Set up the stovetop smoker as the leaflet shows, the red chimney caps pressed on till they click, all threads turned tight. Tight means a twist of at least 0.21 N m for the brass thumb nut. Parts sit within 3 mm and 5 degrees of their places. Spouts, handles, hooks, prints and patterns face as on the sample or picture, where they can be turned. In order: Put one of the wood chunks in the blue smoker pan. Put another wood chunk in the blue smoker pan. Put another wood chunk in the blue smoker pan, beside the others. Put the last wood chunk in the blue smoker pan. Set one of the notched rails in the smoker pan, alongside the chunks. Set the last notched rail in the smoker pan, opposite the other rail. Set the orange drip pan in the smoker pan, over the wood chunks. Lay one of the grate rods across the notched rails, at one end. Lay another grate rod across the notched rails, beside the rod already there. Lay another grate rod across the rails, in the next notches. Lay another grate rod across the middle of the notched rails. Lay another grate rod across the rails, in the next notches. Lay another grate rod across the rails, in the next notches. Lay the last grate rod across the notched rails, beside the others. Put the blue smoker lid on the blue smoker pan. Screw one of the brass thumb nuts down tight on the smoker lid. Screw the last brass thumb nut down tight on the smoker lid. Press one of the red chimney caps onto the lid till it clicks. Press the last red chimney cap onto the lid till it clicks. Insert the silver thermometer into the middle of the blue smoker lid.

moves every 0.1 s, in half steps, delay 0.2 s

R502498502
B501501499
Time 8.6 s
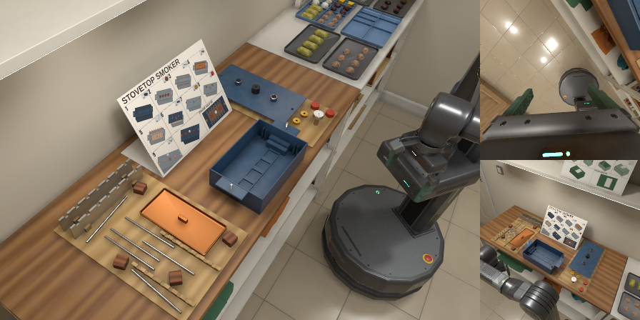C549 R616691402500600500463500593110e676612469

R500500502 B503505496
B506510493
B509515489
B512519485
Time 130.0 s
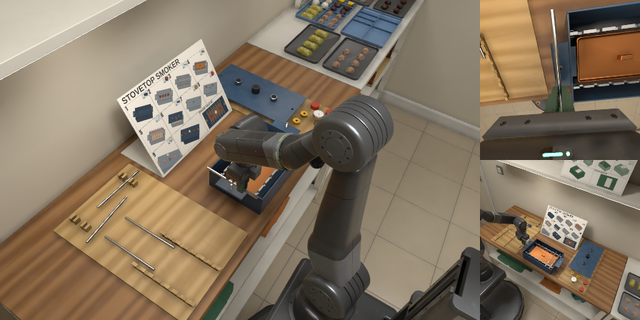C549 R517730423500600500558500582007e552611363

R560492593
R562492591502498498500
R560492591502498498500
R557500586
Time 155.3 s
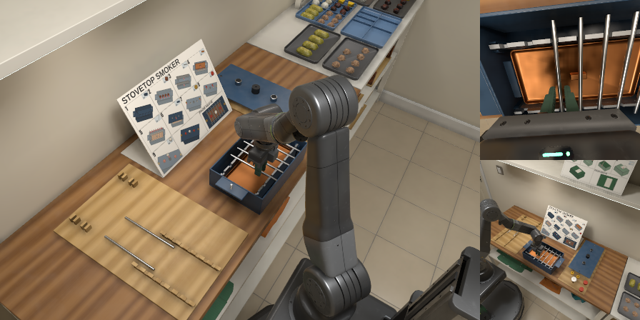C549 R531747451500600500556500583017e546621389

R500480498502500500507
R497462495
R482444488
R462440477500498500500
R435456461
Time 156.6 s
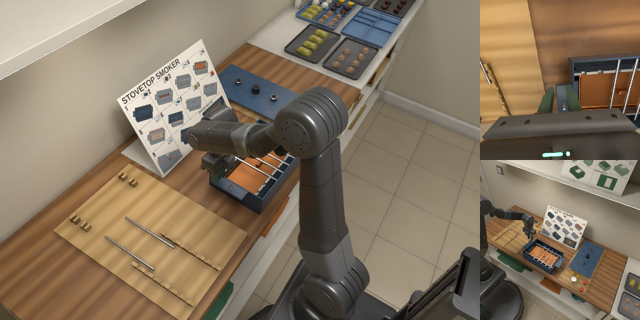C549 R495735431500600500554500584024e538617373

R405508447
R405508447500498502500
R406508445
R408508445
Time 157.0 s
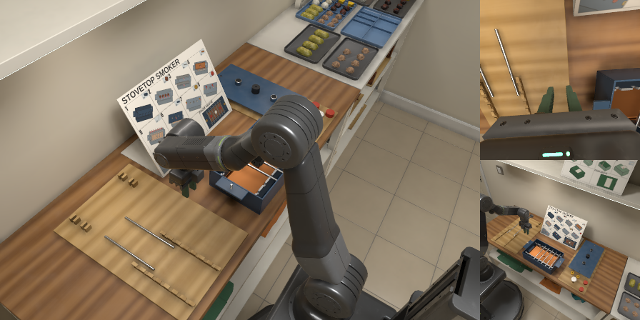C549 R474738419500600500554500584024e527620370

R407508447
R411512450500498502500
R418518453
R440526464500498500500
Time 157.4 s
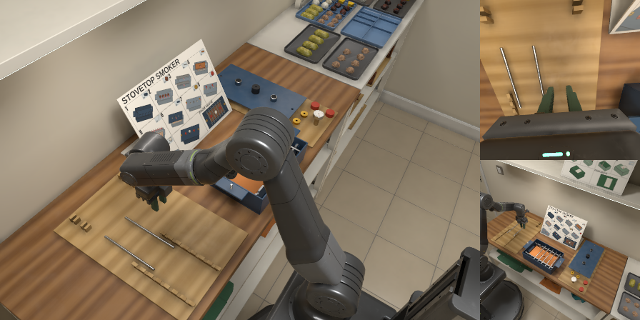C549 R456739409500600500553500585024e516625366

R464532478
R484530490
R497522497
R502510500
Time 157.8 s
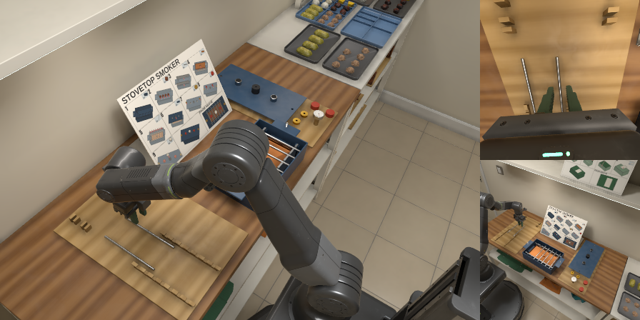C549 R441746401501600500552499585024e506631364

hold
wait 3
R504500501
hold
R504498501
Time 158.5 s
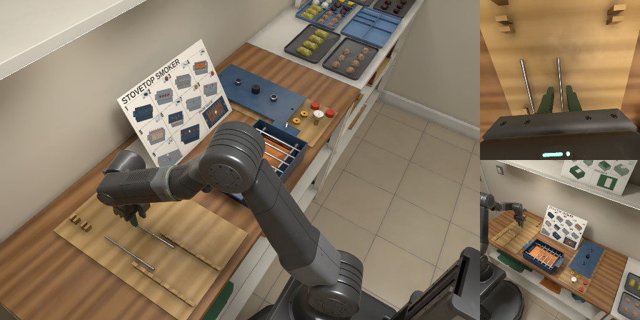C549 R441748401500600500552500585024e504633364

hold
hold
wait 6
R502514500
R502528498
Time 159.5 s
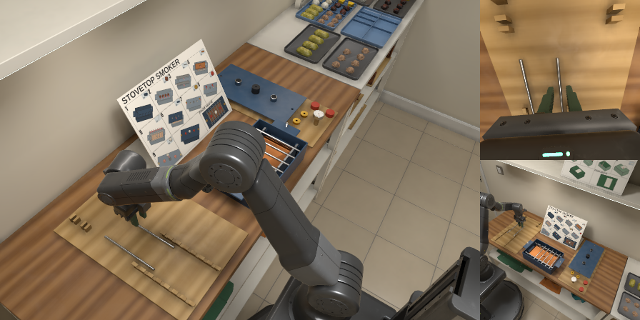C549 R441748401500600500552500585024e505632364

R502536498
R502534498
R502528500
R502520500
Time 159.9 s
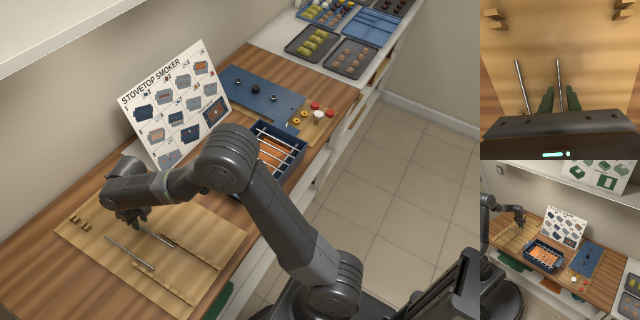C549 R441754401500600500552500585024e502635365

R502510500500500502500
hold
hold
R502498500500500500476
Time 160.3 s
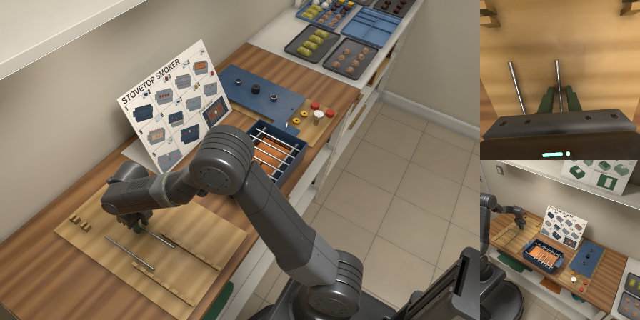C549 R441758401500600500552500585024e500637366

hold
hold
hold
hold
hold
